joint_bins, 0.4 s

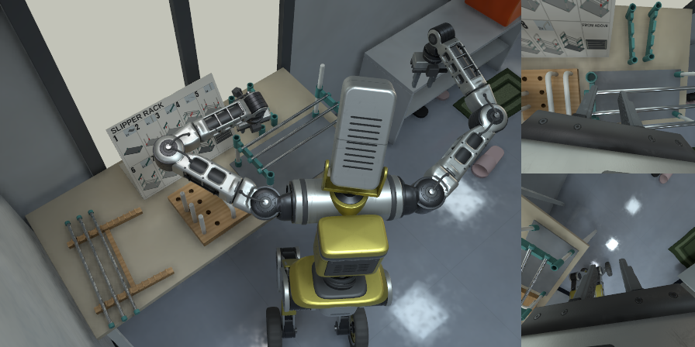R joints 108 49 -87 74 97 -110 30, 501 -330 328, 0 0 -100, -5 -100 0, 40. L joints 116 63 -103 126 86 -87 83, 408 253 250, 32 9 -94, 34 -94 3, 38. Torso joints 339. Base. Camera -605 269 1573, 53 -3 -85, -5 -100 0

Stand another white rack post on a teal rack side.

128 128 128 128 128 128 128 92 126 202 127 159 121 114 101 87 128 128 128 128
